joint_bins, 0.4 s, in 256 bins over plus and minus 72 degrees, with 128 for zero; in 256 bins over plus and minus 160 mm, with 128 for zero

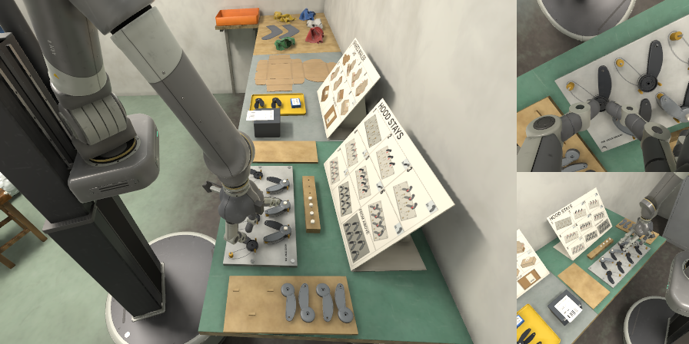R joints 60 25 21 133 -24 27 -75, 356 -247 872, 3 2 -100, 74 67 3, 8, tips 0 -17 176, 30 124 158, 0 14 178, -30 123 159. Torso joints 771. Base. Camera 307 -674 1485, 16 71 -68, 96 -27 -6

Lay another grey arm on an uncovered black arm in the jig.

127 131 118 109 136 143 147 13 128 128 128 128 128 128 128 128 128 128 128 128 128 128 128 128
